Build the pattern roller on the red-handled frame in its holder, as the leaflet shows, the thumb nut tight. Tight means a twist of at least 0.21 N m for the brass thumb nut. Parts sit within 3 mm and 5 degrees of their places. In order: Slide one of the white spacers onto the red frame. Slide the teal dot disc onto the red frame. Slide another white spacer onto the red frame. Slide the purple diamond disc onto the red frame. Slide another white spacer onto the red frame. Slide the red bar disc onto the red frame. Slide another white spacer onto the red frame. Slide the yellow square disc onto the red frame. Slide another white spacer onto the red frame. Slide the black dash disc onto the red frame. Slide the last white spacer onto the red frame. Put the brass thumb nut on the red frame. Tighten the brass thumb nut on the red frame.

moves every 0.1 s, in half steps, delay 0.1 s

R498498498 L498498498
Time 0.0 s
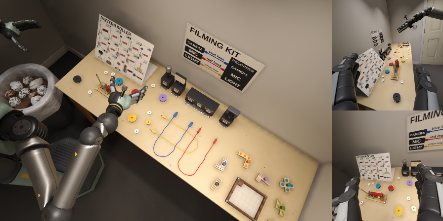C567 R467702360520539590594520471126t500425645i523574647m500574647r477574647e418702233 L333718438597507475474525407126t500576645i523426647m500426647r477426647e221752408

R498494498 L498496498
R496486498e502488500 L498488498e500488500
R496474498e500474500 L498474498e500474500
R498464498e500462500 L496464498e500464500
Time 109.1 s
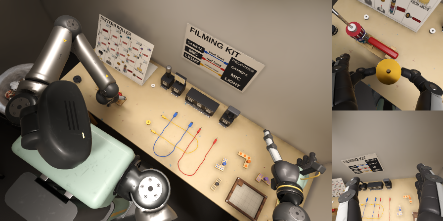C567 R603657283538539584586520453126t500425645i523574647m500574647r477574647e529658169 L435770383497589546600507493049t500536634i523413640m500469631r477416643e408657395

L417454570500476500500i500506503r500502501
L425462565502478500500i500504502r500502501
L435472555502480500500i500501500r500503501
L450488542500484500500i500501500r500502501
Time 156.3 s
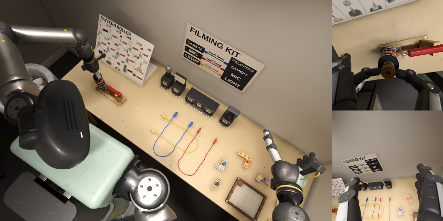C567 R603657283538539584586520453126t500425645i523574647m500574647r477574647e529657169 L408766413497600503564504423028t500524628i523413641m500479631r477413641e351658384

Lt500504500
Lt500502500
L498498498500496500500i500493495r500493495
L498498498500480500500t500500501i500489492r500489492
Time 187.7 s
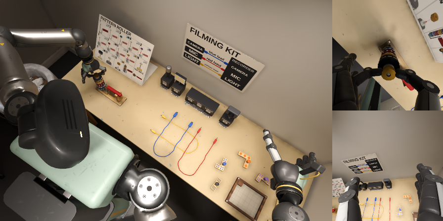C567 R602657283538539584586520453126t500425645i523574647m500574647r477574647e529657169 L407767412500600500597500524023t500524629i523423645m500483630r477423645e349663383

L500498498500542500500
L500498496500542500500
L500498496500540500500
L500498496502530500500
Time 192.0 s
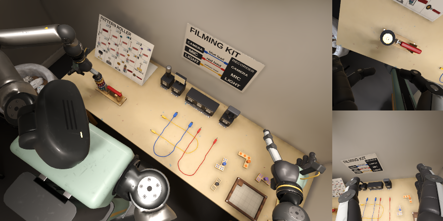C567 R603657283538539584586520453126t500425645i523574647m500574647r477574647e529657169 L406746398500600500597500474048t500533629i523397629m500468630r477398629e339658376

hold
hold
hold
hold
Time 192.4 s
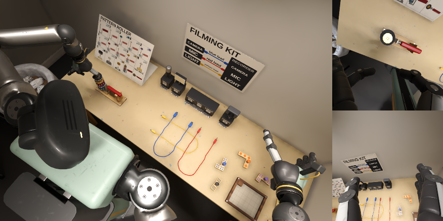C567 R603657283538539584586520453126t500425645i523574647m500574647r477574647e529657169 L406746397500600500597500474048t500533629i523397629m500468630r477398629e339658376

hold
hold
hold
hold
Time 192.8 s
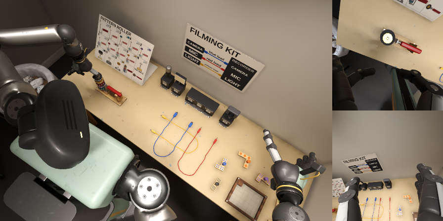C567 R603657283538539584586520453126t500425645i523574647m500574647r477574647e529657169 L406746397500600500597500474048t500533629i523397629m500468630r477398629e339658376

done
